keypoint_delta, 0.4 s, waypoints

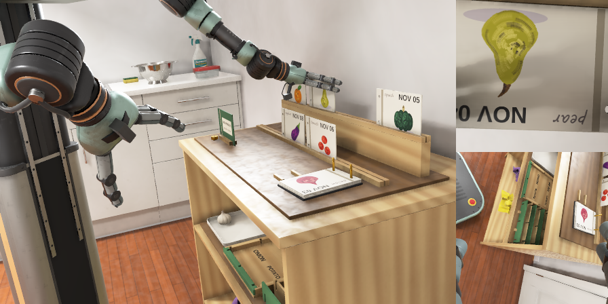R -148 180 620, 22 70 68, 62 -64 45, 126, tips 0 -75 146, 12 74 147, -12 74 147. L 294 200 1375, 87 38 30, -33 0 95, 126, tips 0 89 136, 12 -87 138, -12 -88 137. Base. Camera 390, -3 28 96, 100 10 0

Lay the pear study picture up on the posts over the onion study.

R500500500500500500500500500 L475464473502491501499502501t500490505i500506503m500507504 B500500500
